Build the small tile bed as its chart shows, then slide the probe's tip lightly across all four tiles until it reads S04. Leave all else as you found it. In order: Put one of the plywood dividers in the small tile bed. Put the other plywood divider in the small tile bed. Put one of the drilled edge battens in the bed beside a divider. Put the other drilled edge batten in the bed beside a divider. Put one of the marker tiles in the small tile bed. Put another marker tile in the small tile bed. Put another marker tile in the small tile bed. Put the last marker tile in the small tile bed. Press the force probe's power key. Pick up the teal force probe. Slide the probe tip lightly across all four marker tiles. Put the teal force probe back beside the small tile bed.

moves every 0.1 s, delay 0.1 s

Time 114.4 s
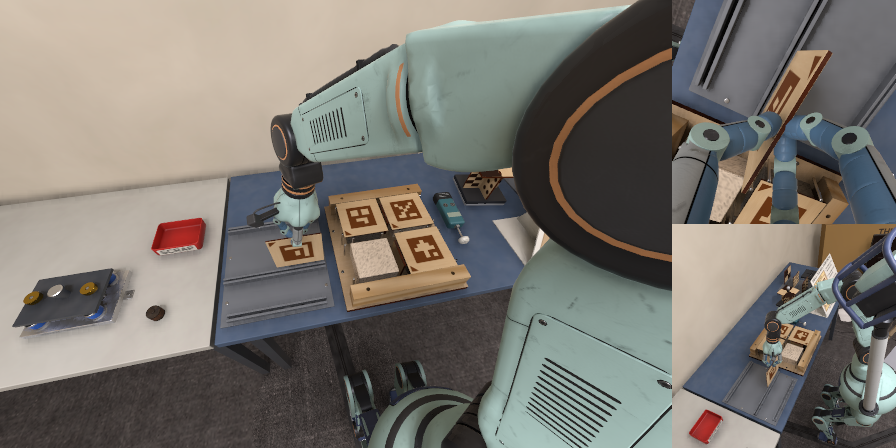C552 R477615328483598496480501598000t500490647i505504646m494504646e536512272 E488553

R504481500501497498500
R505478499501494495500
R506481499501492492500
R507485499501489490500
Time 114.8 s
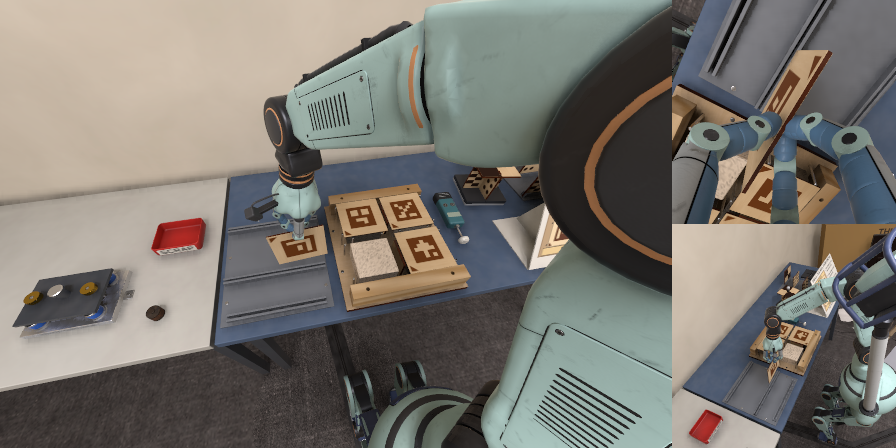C552 R479608328488599496474501597000t500490647i505504646m494504646e538511270 E488553

R507490499500486488500
R508494499499485487500
R507497499499486487500
R507498499499486487500
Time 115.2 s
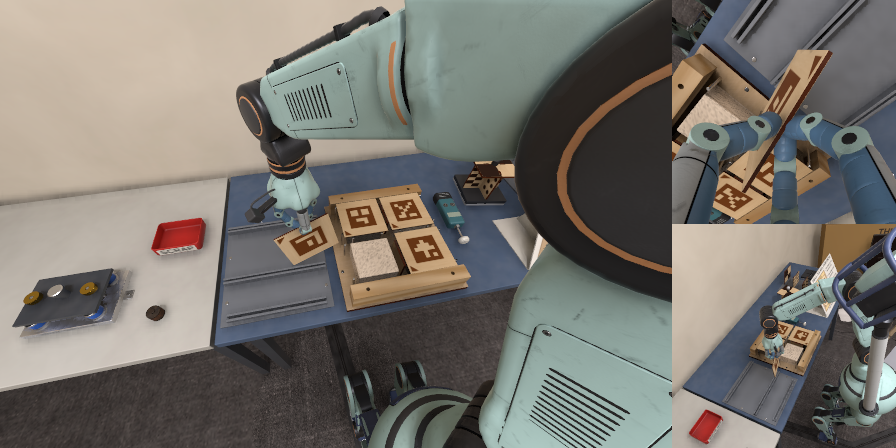C552 R483604328506600496456507589000t500490647i505504646m494504646e536512270 E488553

R507499499498486487500
R507500499497486487500
R507500499496486486500
R507500499496486486500
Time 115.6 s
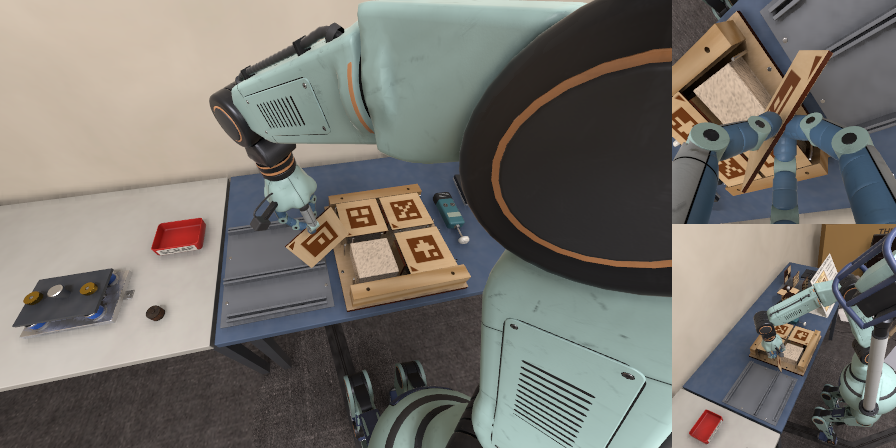C552 R486603328526596496440519578000t500490647i505504646m494504646e531514273 E488553

R507501500495486487500
R507502499494486487500
R507502499494487487500
R507502499493487487500
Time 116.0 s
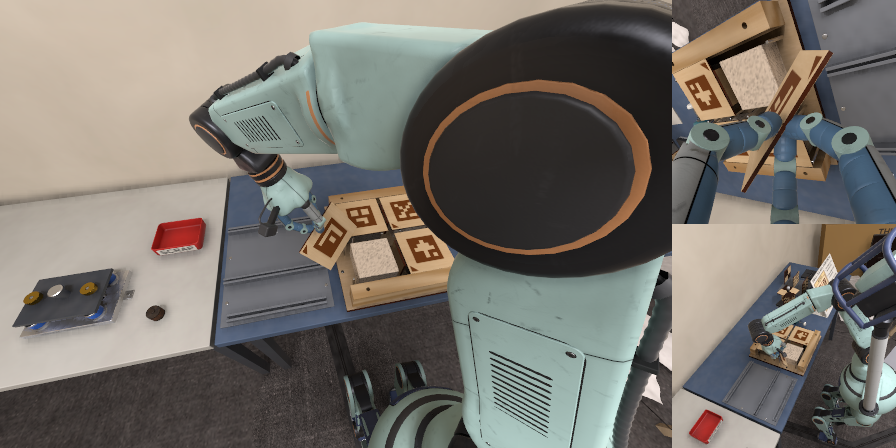C552 R490603327545589496431538562000t500490647i505504646m494504646e525517276 E488553

R508503499492487487500
R508504500492488487500
R508504500492489487500
R508505499491489487500
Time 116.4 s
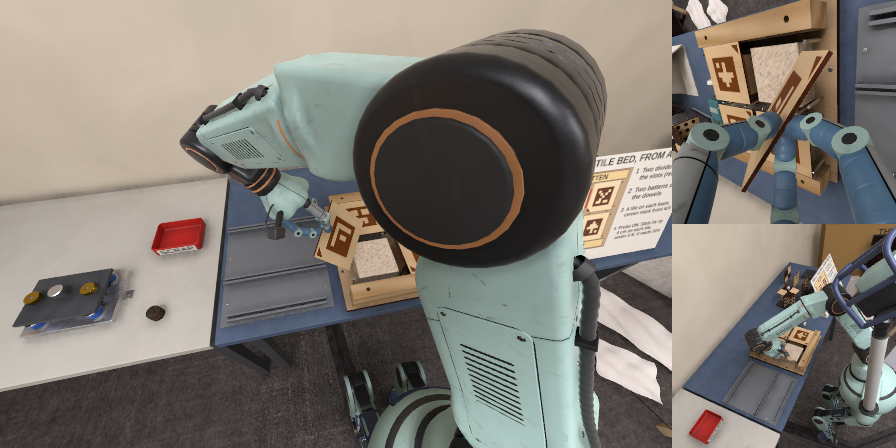C552 R494604327562579496430557543000t500490647i505504646m494504646e519520279 E488553

R508505499490489487500
R508506499490489486500
R509507499490490486500
R509508500489491487500
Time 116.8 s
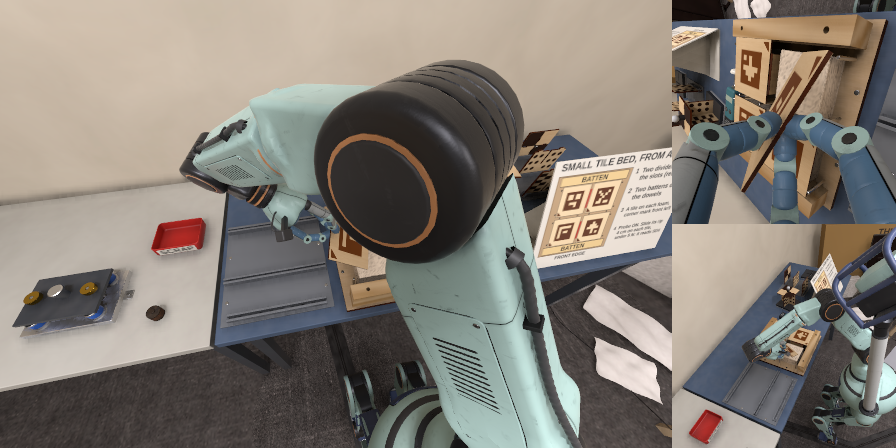C552 R498606327577564497438575522000t500490647i505504646m494504646e513525282 E488553

R510510500488492487500
R512514500488492487500
R513519500489493488500
R515526501491494490500t500514493
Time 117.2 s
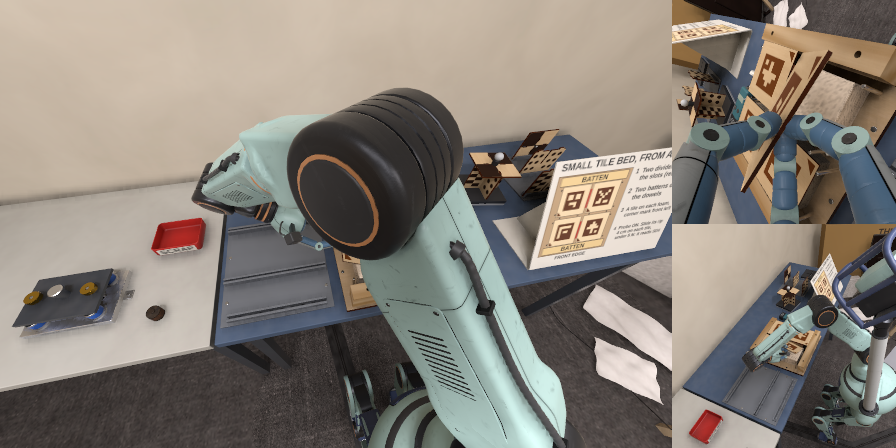C552 R503611327588548497452588501000t500490647i505504646m494504646e508531286 E488553

R515531502493496492500
R513528503495498495500
R510522502
R505512500
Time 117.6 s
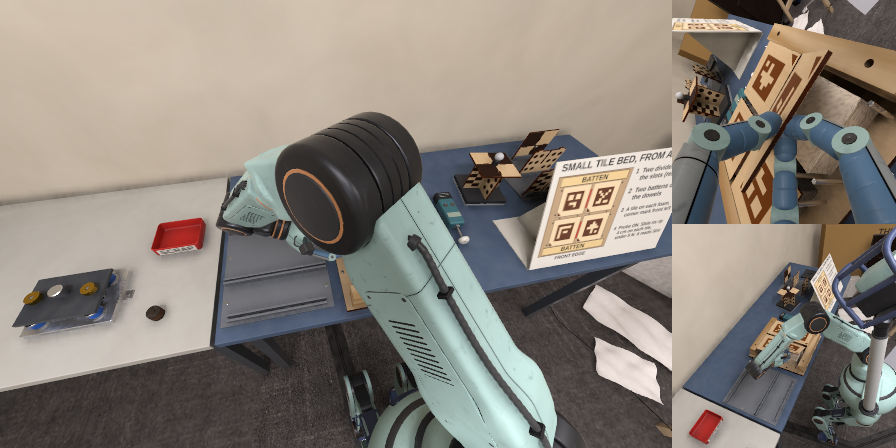C552 R509622328592538497461592490000t500490647i505504646m494505646e503538291 E488553

R501504500
hold
hold
R503505500501499500500t500513493i487491490m514491490
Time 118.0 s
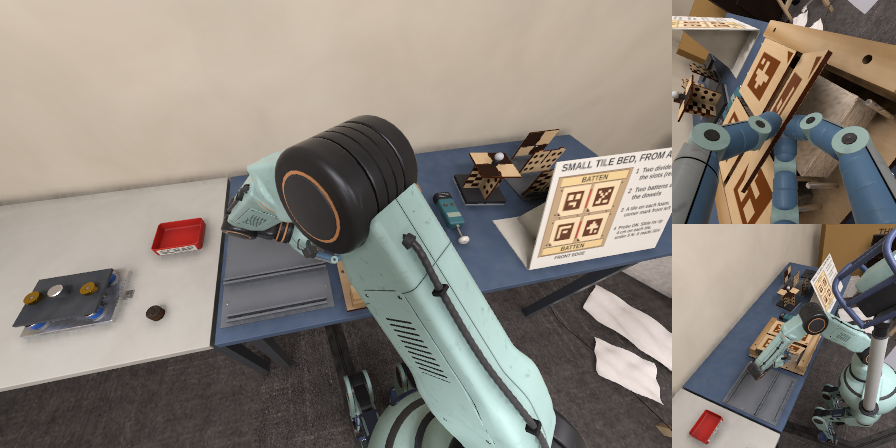C552 R510624328592539497461592490000t500490647i505504646m494505646e503539292 E488553

R506511500501498500500t500512493i488492491m513491491
R507513501t500511494i489492492m512492492
R505513501501500501500i489492493m511492492
R501513500502500503500t500510495m511493493
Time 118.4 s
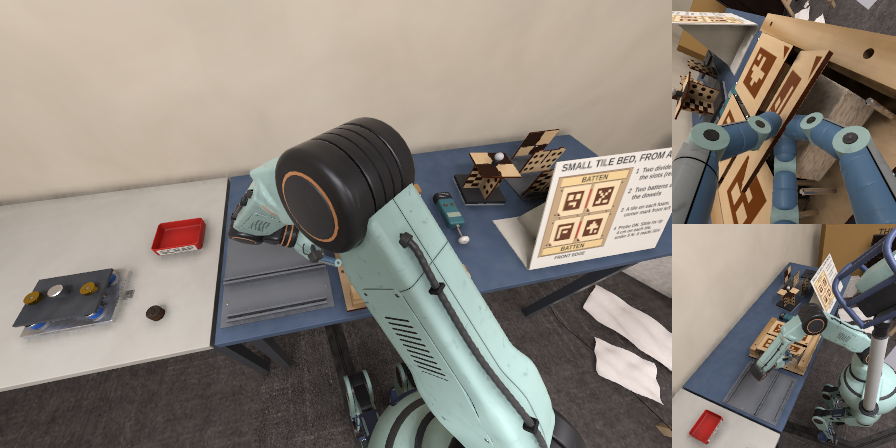C552 R512629328592539499461592491001t500490647i506505646m494505646e503540293 E488553

R497514499502501504500i490493494m510493493
R495514499503501505500
R495514500503501506500
R497513500502501505500
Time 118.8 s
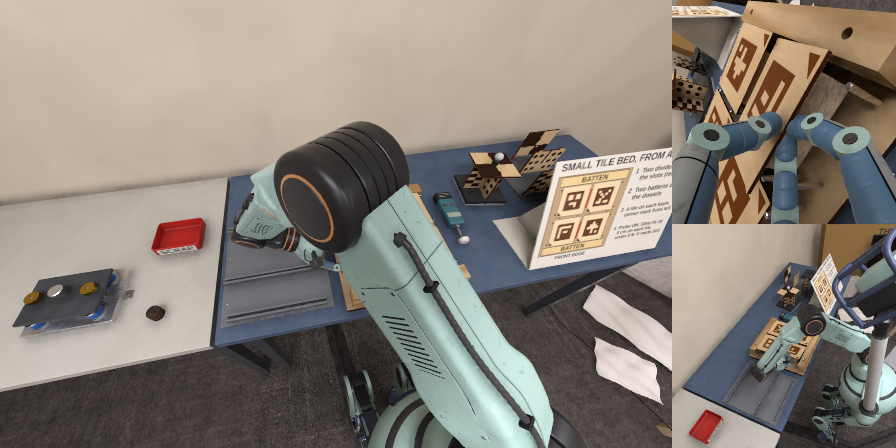C552 R511635328590544500456590495001t500490646i506505646m494505646e502542294 E488553

R499512500502500504500m510492493
R499511500502500504500
R499509499502500504500t500509496
R500506500
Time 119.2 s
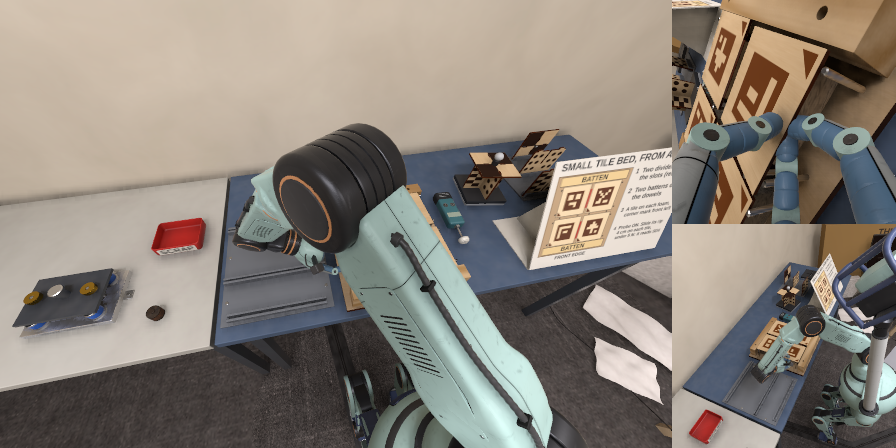C552 R510640328587549501451587498002t500489646i506506646m494506646e501542295 E488553

Rt500507497i494494495m507494495
Ri495494496m506495496
Rt500508497i493493495m507494495
Rt500509496i492493494m509493494
Rt500510496i491492494m510493494
R501501500
R502501500
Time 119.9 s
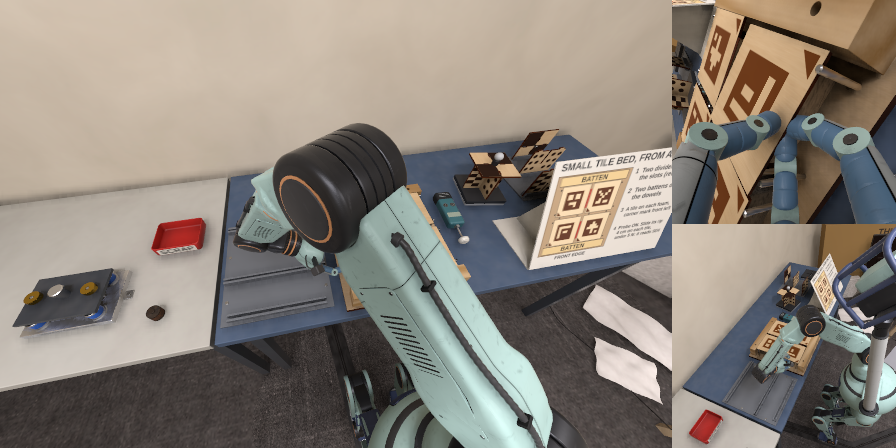C552 R510641328587550501450587498003t500489647i506506646m494505647e501542295 E488553

R503501500t500510495i491491493m510492493
R503501500
Rt500506498i495494496m506494496
Rt500506498
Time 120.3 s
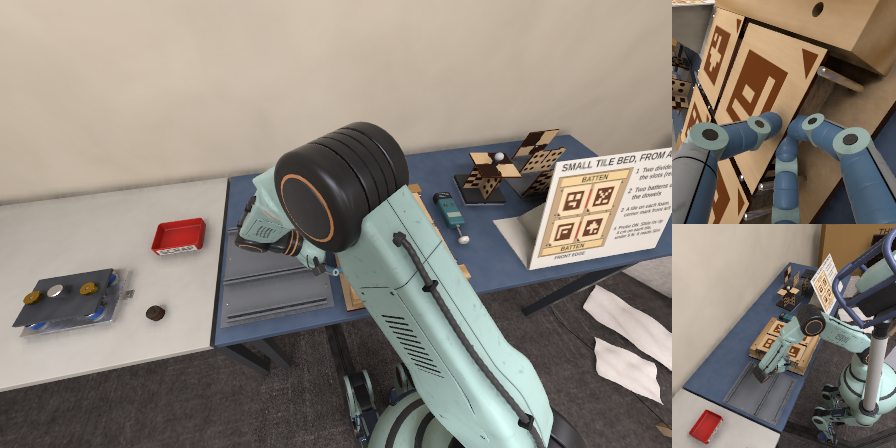C552 R511641328586550501450586498003t500489647i506507647m494506647e502542294 E488553

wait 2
Rt500505497i496494496m505495496
R499501500t500501499i501497498m500498498
R498501499t500496499i507501499m494501499
R496500499t500494500i508502500m492502500
R492499498t500495500i508502500m492502500
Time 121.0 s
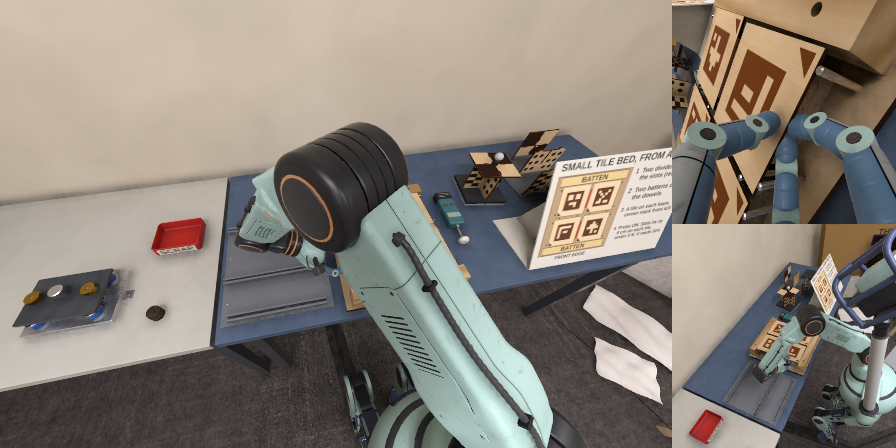C552 R510641328586550501450586498006t500487646i508507646m492507646e502542294 E488553

R489497498i505501501m494501501
R492490498i502500500m498501500
R496482499
R498480500t500501500m501500500
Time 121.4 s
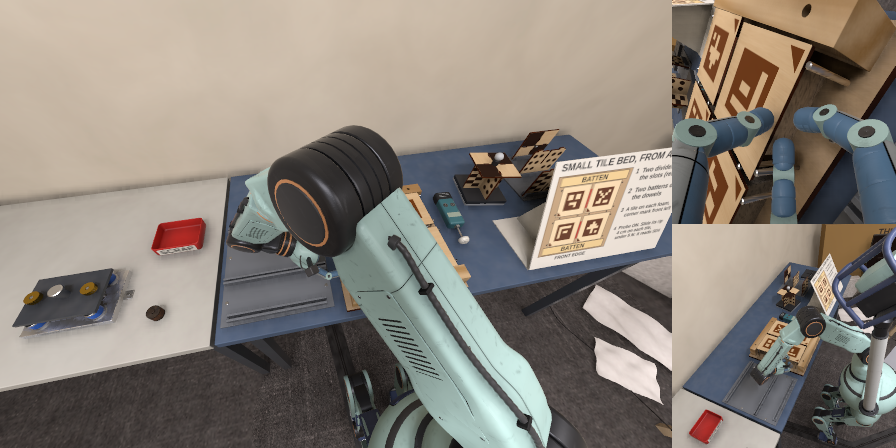C552 R507639327586551501449586498019t500482646i515508646m485509647e501542293 E488553

R499483500
R499490500
R500497500
R500500500
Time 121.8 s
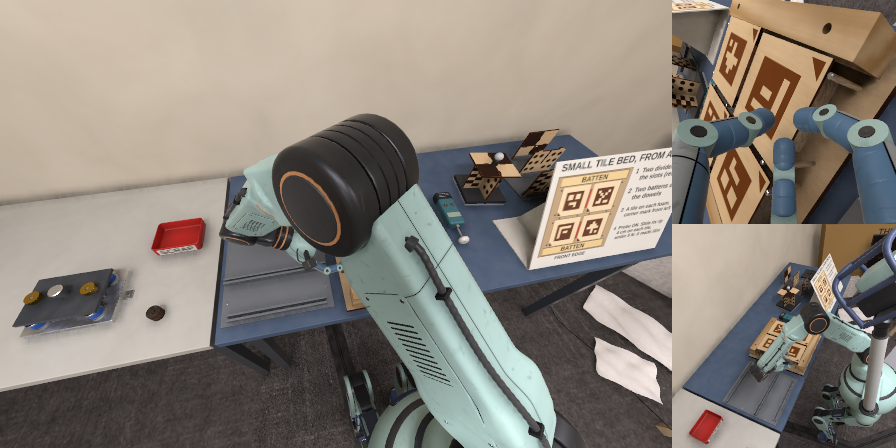C552 R506632327586551501449586498018t500483646i515508646m485509647e503538291 E488553

hold
R501499501t500493500i505503500m494503500
R504491504501501500500t500481500i515509500m484509500
R507483508503502501500t500471500i525515500m475515500
R512480513507504503500t500466500i531518500m469518500
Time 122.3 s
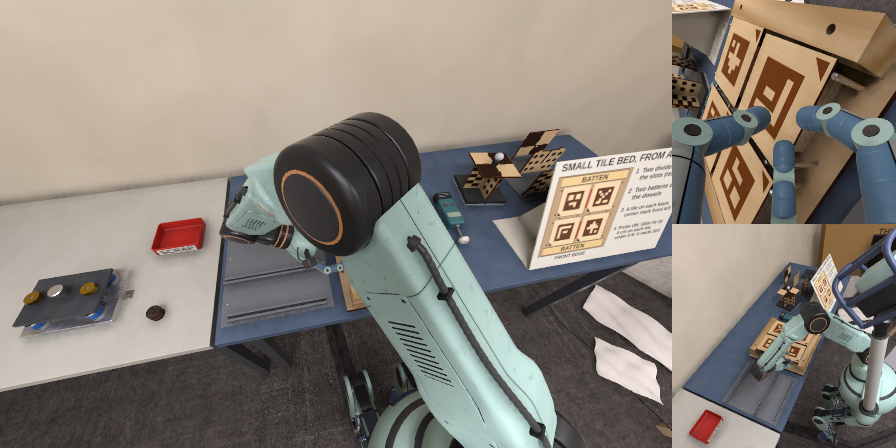C552 R507630327586551501449586499030t500476647i520511646m480511647e504537291 E488553

R515481517511506504500
R516485518514507505500
R516489518516508506500i505503500
R516491517516509507500
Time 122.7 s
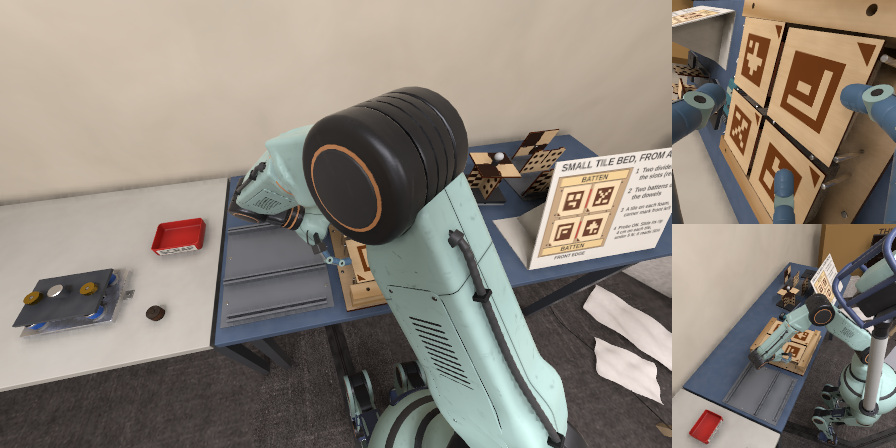C552 R512623334583555502445582515096t500443647i549528646m451528647e511531290 E488553

R516493517516509507500
R515495516515509507500
R515496515515510507500
R515497515515510507500
